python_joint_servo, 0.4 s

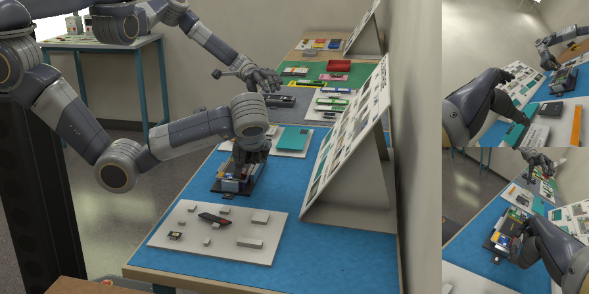R joints -11 45 6 66 42 -111 -65, 491 -15 46, -20 7 -98, -1 100 8, 11, tips 18 28 107, 18 64 108, 7 44 65, -9 41 59, -21 39 54. L joints 79 89 -128 79 -155 -64 -131, 476 304 117, 43 -64 -64, -36 53 -77, 96, tips 15 12 123, 21 -106 124, 4 -106 125, -13 -107 122, -28 -104 102. Torso joints 542. Base. Camera 749 -922 528, -29 87 -40, 95 30 -4
right.servo_j([-0.196, 0.783, 0.104, 1.152, 0.725, -1.932, -1.132])
right.gripper.move(0.011)
right.move_thumb(0.018, 0.028, 0.107)
right.move_index(0.018, 0.064, 0.108)
right.move_middle(0.007, 0.044, 0.065)
right.move_ring(-0.009, 0.041, 0.059)
right.move_little(-0.021, 0.039, 0.054)
left.servo_j([1.386, 1.560, -2.237, 1.371, -2.697, -1.121, -2.280])
left.gripper.move(0.096)
left.move_thumb(0.015, 0.012, 0.123)
left.move_index(0.021, -0.106, 0.124)
left.move_middle(0.004, -0.106, 0.125)
left.move_ring(-0.013, -0.107, 0.122)
left.move_little(-0.028, -0.104, 0.102)
torso.move(0.542)
base.move(0.000, 0.000, 0.000)

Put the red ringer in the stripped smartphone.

right.servo_j([-0.196, 0.772, 0.104, 1.146, 0.724, -1.917, -1.144])
right.gripper.move(0.000)
right.move_thumb(0.018, 0.031, 0.106)
right.move_index(0.019, 0.060, 0.106)
right.move_ring(-0.010, 0.040, 0.059)
right.move_little(-0.020, 0.039, 0.054)
left.servo_j([1.386, 1.560, -2.238, 1.370, -2.697, -1.122, -2.279])
